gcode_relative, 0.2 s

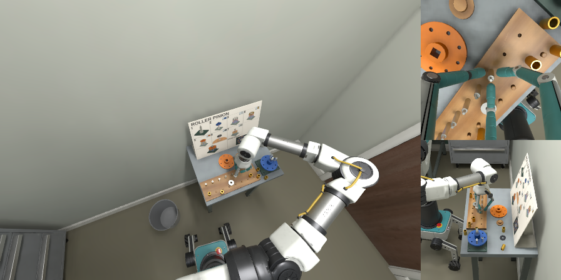R 464 -253 845, 0 0 -100, -97 -24 0, 21, tips 0 -17 200, 14 9 200, -15 9 199. Base. Camera 195 -25 1723, 50 -12 -86, -24 -97 0

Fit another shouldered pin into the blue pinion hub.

G91 G1 X0.0 Y0.0 Z0.0 A0.0 B0.0 C0.0 S12.2
M100 (thumb) 0.0 5.1 0.0
M100 (index) -5.4 -3.6 0.0
M100 (middle) 4.4 -3.7 0.0
